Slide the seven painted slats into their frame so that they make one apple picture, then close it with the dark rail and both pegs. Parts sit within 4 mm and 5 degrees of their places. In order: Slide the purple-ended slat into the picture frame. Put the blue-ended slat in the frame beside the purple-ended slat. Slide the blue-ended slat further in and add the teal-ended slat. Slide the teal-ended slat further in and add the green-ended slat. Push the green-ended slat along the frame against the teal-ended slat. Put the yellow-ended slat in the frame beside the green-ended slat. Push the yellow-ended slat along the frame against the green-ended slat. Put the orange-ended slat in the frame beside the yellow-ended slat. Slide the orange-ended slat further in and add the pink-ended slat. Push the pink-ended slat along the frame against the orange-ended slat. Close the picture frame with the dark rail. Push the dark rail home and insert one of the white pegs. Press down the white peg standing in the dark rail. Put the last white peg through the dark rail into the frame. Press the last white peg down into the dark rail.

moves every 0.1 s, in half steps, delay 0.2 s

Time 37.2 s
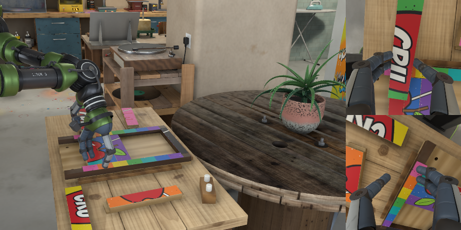C521 R450627477492600496421496561053t500464645i512534647m488534646e381551432 L424627549480591537594507535038t500526644i512472647m488471646e343553559

R587496372482460508500 L465502363502498500500
R587496372482462506500 L479502370502496498500t500469487i500530489m500530489
R583496378482464504500 L499502382500494496500
R576496386484466502500 L512502396500492496500
R562496409486470500500 L518502414
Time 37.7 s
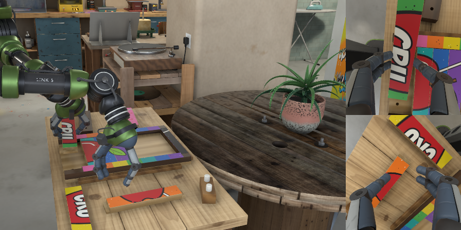C521 R467626452488598483408495539053t500464645i512534647m488534646e377551442 L416627523480590539593505535038t500526644i512472647m488471646e353554557

R547498431490474500500 L519502432500494498500
R529498459494482500500 L513500456
R514498480496490500500
hold
hold
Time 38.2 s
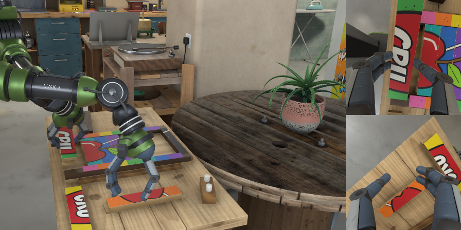C521 R477626436490596474402496522053t500464645i512534647m488534646e381553448 L419628508480590539592503539038t500526644i512472647m488471646e363554546

hold
hold
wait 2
R496498502 L498500502
hold
hold
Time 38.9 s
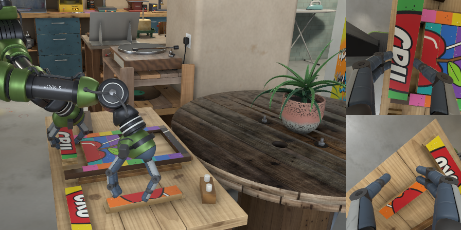C521 R478626435491596473402496521053t500464645i512534647m488534646e382553449 L420628507480590538592504539038t500526644i512472647m488471646e364554545

hold
hold
L498510502498498500500
L500524504496496502500
L500534504494496500500
L500538502494496498500
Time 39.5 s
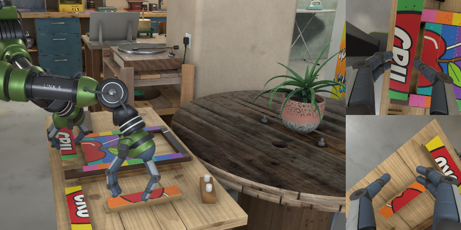C521 R478626436491596473402496521053t500464645i512534647m488534646e381553448 L420629508480590538592504540038t500526644i512472647m488471646e364554545

L500532498494498498500
L502526494494500498500
L500522496490500496500
L500522498486500494500
L496522504484500492500
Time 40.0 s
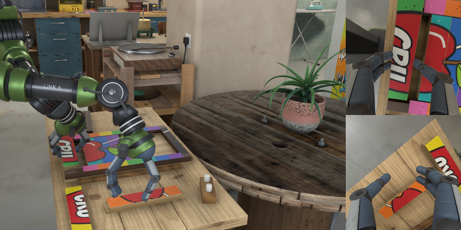C521 R478626436491596473402496521053t500464645i512534647m488534646e381553448 L420635507479592534591505541038t500526644i512472647m488471646e364554544

L496520506482500492500
L496514506486500494500
hold
Lt500470488i500530488
L498500500
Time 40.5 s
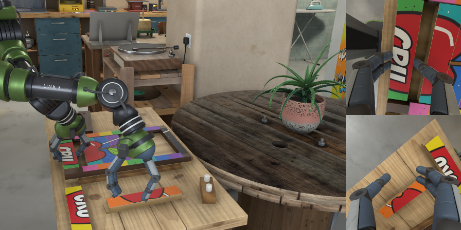C521 R478626436491596473402496521053t500464645i512534647m488534646e381553448 L420639508483595524591506541038t500526644i512472647m488471646e361554548

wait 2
Lt500484495i500516495m500516496
Lt500499500i500500501m500500501
L498498500t500501500i500499500m500499500
L498496500500498498500t500502500i500497500m500497500
L498492500500494486500t500503500i500497500m500497500
L496486498497482472500t500505500i500496500m500496500
L488480496495458464500t500505501
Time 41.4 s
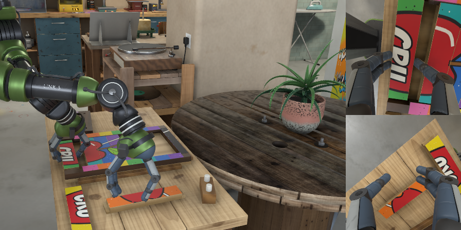C521 R478626436491596473402496521053t500464645i512534647m488534646e381553448 L420639508484596524591506541043t500529645i512470647m488469647e361554549

L478480496489434460500m500498500
L468482497483410468500
L460488501477396476500t500501500
L456492503474388483500
L456494503474386483500
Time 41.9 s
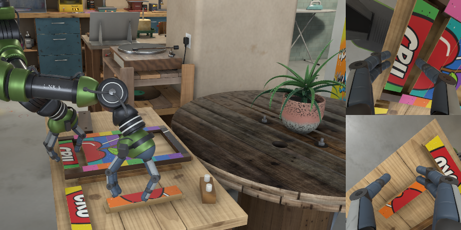C521 R478626436491596473402496521053t500464645i512534647m488534646e381553448 L418636507498599517575490566052t500535646i512466647m488466647e358554552

L456496501478386480500
L460500501482392480500
L472512503490412484500
L488524504498436490500
L508524508502462494500
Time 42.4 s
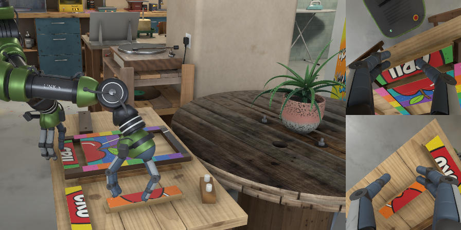C521 R478626436491596473402496521053t500464645i512534647m488534646e381553448 L410635506505600500507500600052t500535646i512466647m488466647e356554555

L524516511502480498500
L542508517
R496500502 L556502521
R484502506494496500500 L569500527
R466504513490492500500 L573500528
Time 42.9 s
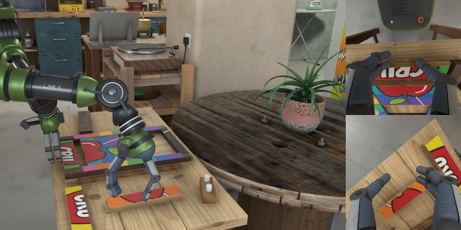C521 R478626436491596473402496521053t500464645i512534647m488534646e381553448 L411639508510600501478501598052t500535646i512466647m488466647e358554553

R436508523484486500500 L567498527
R409512534480478502500 L556496523
R383516542478468502500 L534482515502504500500
R369516547478460502500 L514464510500508500500
R365516545482452502500 L507444524500514506500t500501500m500501500
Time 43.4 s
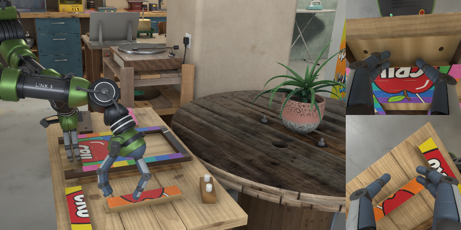C521 R470627438492594466401497515053t500464645i512534647m488534646e375551445 L424639513509600501478501598052t500535646i512466647m488465647e362554549

R375516541486448502500 L509436550498518510500
R397514530490450500500 L524448588498522516500
R422510522492456498500 L539468621500526518500
R454506513496470498500 L551484643500532520500
L557492655500540522500
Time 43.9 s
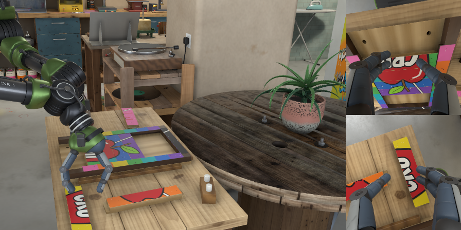C521 R446630447504588454401496484053t500464645i512534647m488534646e363544424 L428630520505600500487501599053t500536646i512466647m488466647e359554551

L557496657498550522500
R496500502 L557496657498560522500
L553500653500568522500
L553502649502574520500
L551504641506580520500
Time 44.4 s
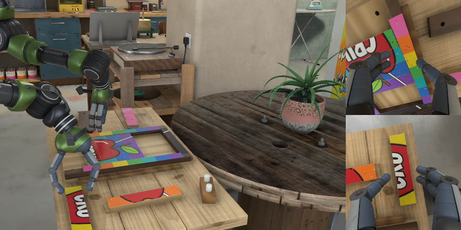C521 R441631448511588453404497472053t500464645i512534647m488534646e364541415 L438628548490599499515503599053t500536646i512466647m488466647e359554552

L551506637510582518500
L549508631512584516500
L547512625514580514500
L545512619518576510500
L542512611520568508500
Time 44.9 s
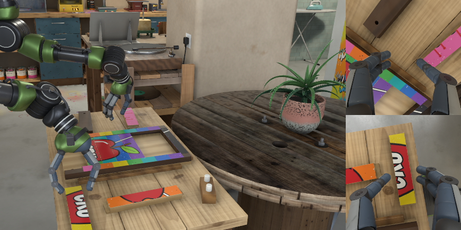C521 R441631448511588453404497472053t500464645i512534647m488534646e364541415 L448628576477597510561506579053t500536646i512466647m488466647e366554553

L534510591518558506500
L525508567516548504500
L515504542512532502500
hold
hold
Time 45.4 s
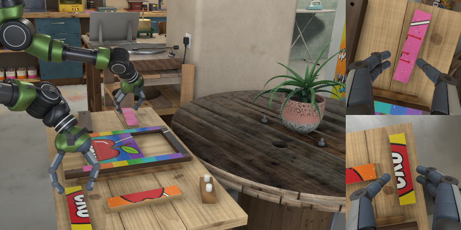C521 R441631448511588453404497472053t500464645i512534647m488534646e364541415 L456630597480593530589504545053t500536646i512466647m488466647e370553555

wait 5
L498500498
hold
hold
hold
R498514498510498504500
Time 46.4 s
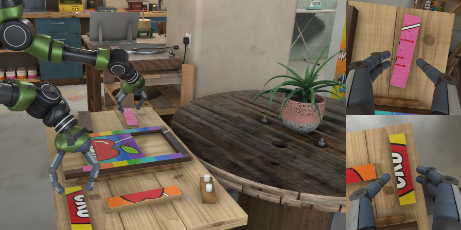C521 R441631448511588453404497472053t500464645i512534647m488534646e364541415 L457631599482592535592503538053t500536646i512466647m488466647e370553555

R498530496520496508500
R498544494526494509500
R498548496528494509500 L498498500
R500546498526496507500
R502538498522498504500
R502524498
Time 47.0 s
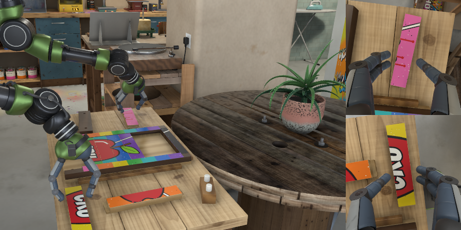C521 R440637448507593463405495469053t500464645i512534647m488534646e356540424 L457631599482592535592503538053t500536646i512466647m488466647e370553555

R502512498
R500504500
hold
hold
R498500500
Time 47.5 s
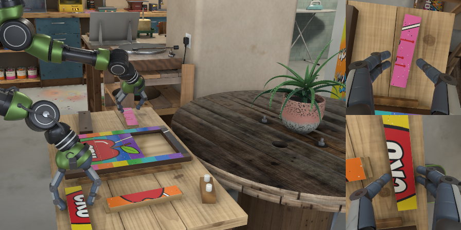C521 R441642448506596472405496468053t500464645i512534647m488534646e352541433 L457631600482592535592503538053t500536646i512466647m488466647e370553555

hold
hold
hold
R498500498
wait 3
Rt500504500i500496500m500496500
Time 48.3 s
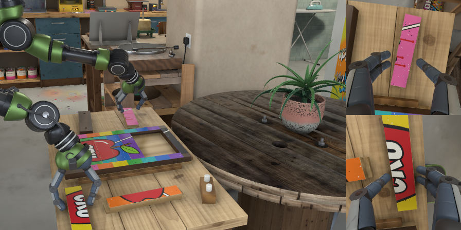C521 R441642448506596473405497468053t500464645i512534647m488534646e352541434 L457631599482592535592503538053t500536646i512466647m488466647e370553555

Rt500510500i500495500m500490500
Rt500505500i500495500m500495500
Rt500505500i500495500m500495500
Rt500499500i500495500m500501500
Ri500495500
Rt500514496i500491498m500490498
Rt500528490i500482494m500480494
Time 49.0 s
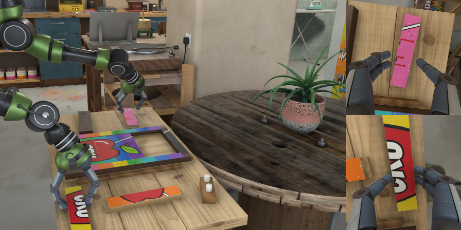C521 R440642448506596472405496468042t500470646i512529647m488529647e352541434 L457631599482592535592503538053t500536646i512466647m488466647e370553555

R500498500t500536483i500475490m500473490
R500484500496500500500t500534484i500474490
R500464502492502500500t500533485i500472490m500472490
R496438510488498498500t500532486m500471490
R490418522484494498500
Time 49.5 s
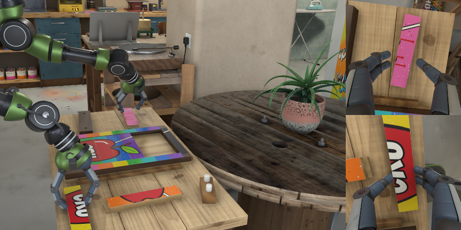C521 R441642448506596472405496468038t500473644i512528646m488529646e352541433 L457631599482592535592503538053t500536646i512466647m488466647e370553555

R479426552488486502500
R470444581492482506500
R462468607496480508500
R457484623496480508500
R453494635496484506500
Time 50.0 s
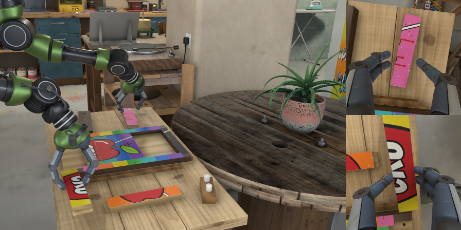C521 R438629454507594465407493463038t500473644i512528647m488529646e359539416 L457631599483592535592503538053t500536646i512466647m488466647e370553555

R447498643494488502500
R443498647494494498500
R441498645494500492500
R445500637494508490500
R449500627494512488500
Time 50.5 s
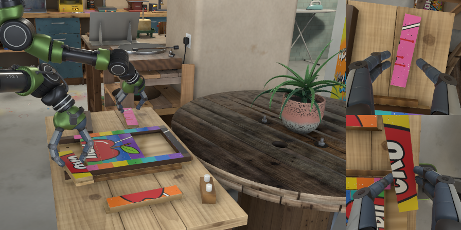C521 R430627480508593463412489454038t500473644i512528647m488529646e388546413 L457631599482592535592503538053t500536646i512466647m488466647e370553555

R452500617496516488500
R458500605498518490500
R464502591498516494500
R470502575498514496500
R477500554500510498500
